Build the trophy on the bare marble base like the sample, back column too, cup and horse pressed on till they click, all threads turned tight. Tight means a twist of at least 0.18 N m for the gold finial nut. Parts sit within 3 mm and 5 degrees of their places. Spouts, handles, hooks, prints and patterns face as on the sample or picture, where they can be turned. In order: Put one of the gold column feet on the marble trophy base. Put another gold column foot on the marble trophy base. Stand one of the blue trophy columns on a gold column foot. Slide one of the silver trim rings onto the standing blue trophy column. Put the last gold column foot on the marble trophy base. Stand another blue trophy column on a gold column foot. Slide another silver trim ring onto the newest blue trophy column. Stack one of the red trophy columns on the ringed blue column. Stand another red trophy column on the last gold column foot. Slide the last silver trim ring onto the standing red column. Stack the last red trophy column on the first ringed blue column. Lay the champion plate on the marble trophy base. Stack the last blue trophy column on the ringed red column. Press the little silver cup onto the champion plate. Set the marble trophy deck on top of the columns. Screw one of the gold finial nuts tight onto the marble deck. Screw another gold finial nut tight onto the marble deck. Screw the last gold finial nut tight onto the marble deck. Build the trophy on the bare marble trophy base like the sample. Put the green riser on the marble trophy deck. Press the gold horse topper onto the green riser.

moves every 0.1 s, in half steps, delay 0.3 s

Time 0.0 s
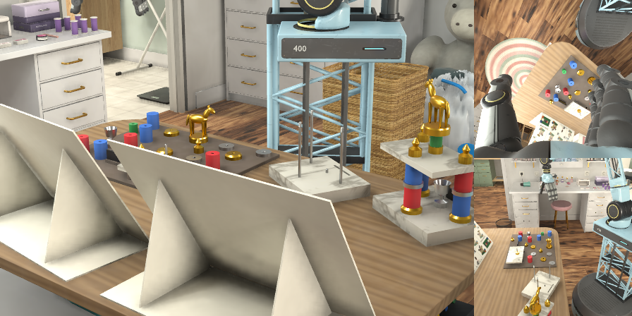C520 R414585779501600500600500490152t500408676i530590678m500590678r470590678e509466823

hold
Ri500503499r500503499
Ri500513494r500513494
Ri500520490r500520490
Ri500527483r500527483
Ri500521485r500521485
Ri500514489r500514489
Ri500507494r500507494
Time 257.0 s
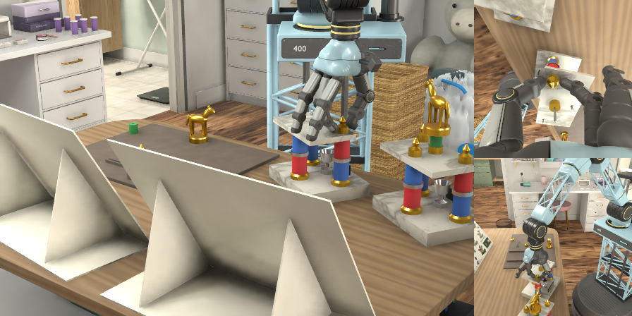C520 R557626646500600501419500441027t500474676i530599675m500524678r470596675e549486738

Rt500501500m500497499
Rt500507497i500499501m500487495r500498502
Rt500513495i500494505m500477491r500495504
R500502500500518500500t500516494i500492507m500474489r500492506
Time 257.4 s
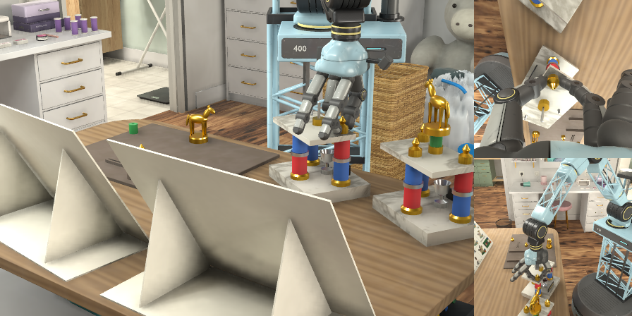C520 R557626645500600500439500421022t500476676i530624658m500522678r470623658e545487738

R500500500500556500500i500492506r500492506
R500500500500588500500t500516494i500492506r500492506
R500500500500600500500i500492506r500492505e535496501
R500500500499598498500i500492505r500492505
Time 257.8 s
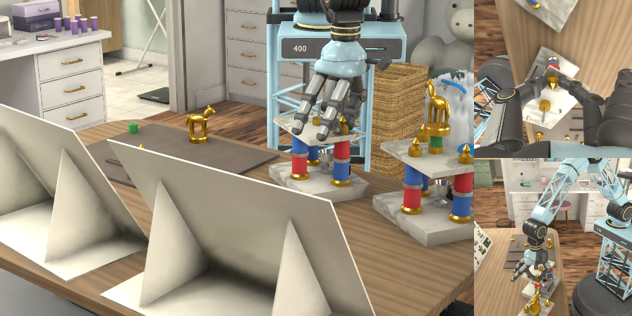C520 R557626645500600501435500424019t500477675i530619662m500520678r470619661e546487737

R500500500500568500500i500493505r500492505
R501498502500530500500r500493504
Ri500496502r500493504
R500500503500500500500i500501499r500493504
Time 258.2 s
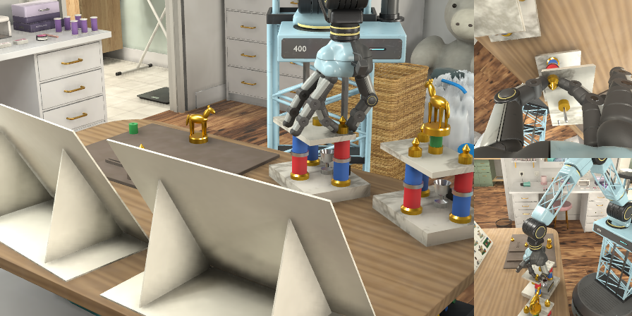C520 R557627645501600500401501486017t500479675i530608670m500519677r470608669e552486737

hold
Ri500498501m500475489r500494503
hold
hold
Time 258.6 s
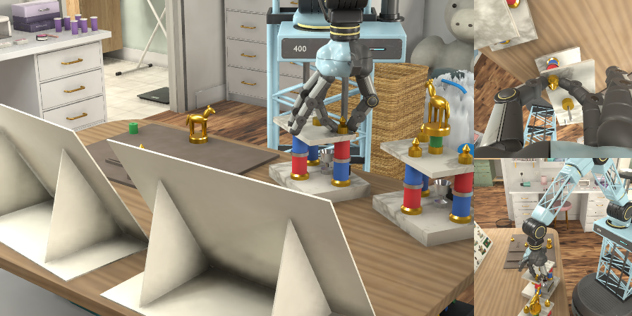C520 R557626645500600500400500492018t500479675i530605672m500520678r470599674e554486737

R500498503t500509497i500499500m500484494r500500501
R501496504t500502499i500502499m500497499r500501499
Rt500499500m500501500r500501499
R500498503500492500500r500501499
R500498500500458500500t500499500
R500500500500422500500t500499500m500500499
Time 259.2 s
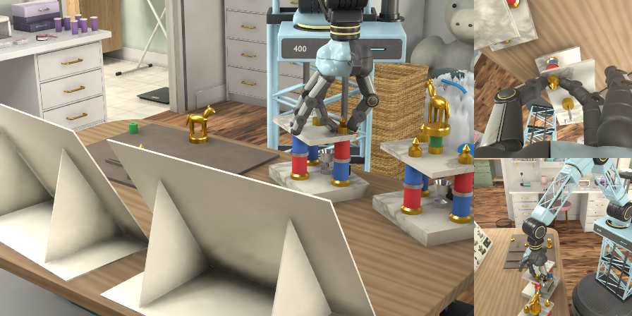C520 R557626645500600501400500492020t500478675i530602673m500521678r470596676e554486738

R498500501500404500500t500497500m500502500
R498500501500400500500t500497500m500502500
R500500500500418500500t500502501i500520485m500501500r500528482
R500504500500456500500
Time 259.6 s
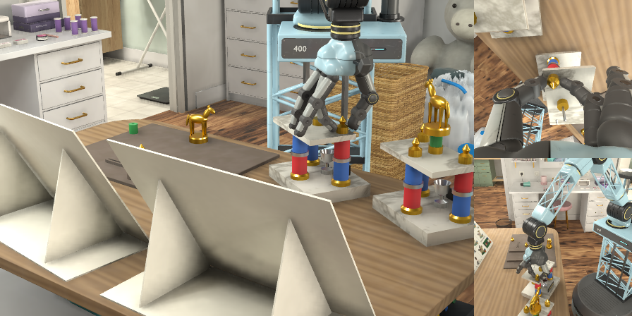C520 R557626645500600501406501465024t500476675i530605672m500523678r470596675e551486738

Rt500504500
Rt500502499m500497499
Rt500508497i500499501m500486496r500498502
Rt500514495i500494505m500477492r500493506
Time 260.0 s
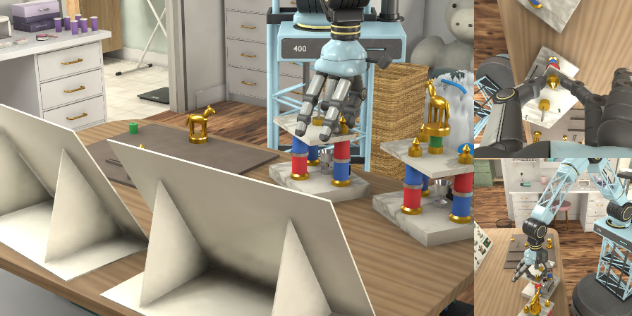C520 R557626645500600501439501421025t500476676i530620662m500525678r470617663e545487738

R500500500500518500500t500517493i500491508m500475490
R500500500500556500500i500492507r500492506e516496500
R500500500500588500500i500492506r500492506
R500500500500600500500t500515494i500492505r500492506
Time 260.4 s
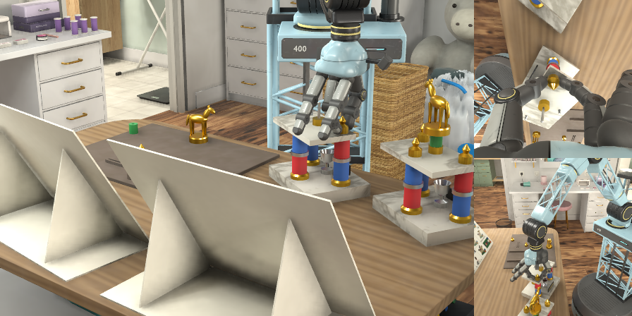C520 R557626646500600501439501421021t500477675i530623658m500522677r470622659e545487738

R500500500500598500500m500477491r500492505
R500500500498568501500i500499500r500493505
R500502500498530501500m500475490r500494503
hold
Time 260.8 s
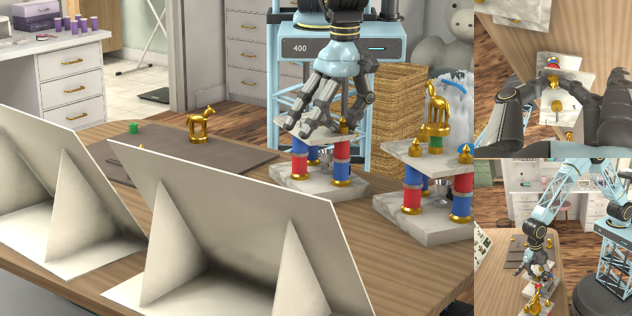C520 R557626646500600501407501463018t500480675i530609670m500520677r470611668e551486737

Rr500499500
Rr500496502
Rr500494503
hold
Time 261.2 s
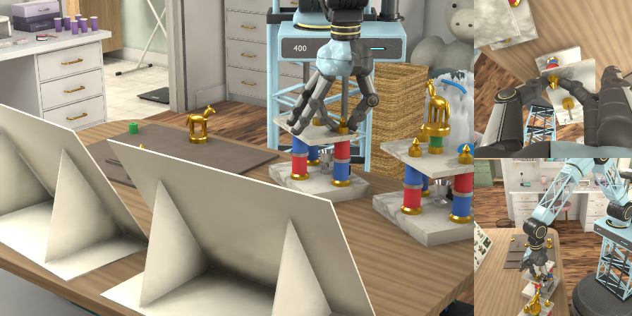C520 R557626646500600500400500492019t500479675i530602674m500521678r470603673e555486738

hold
Rt500509497i500504498m500484494r500499500
Rt500502499i500501500m500497499r500501499
Rt500499500m500501500r500502499
hold
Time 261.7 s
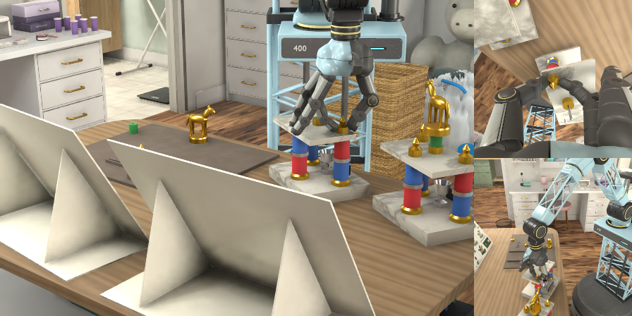C520 R557626646500600500400500491019t500479675i530602674m500521678r470597675e555486738

Rt500499500
Rm500501500
Rt500496500i500505497m500503500r500505498
Ri500507496r500506497
Rm500503500
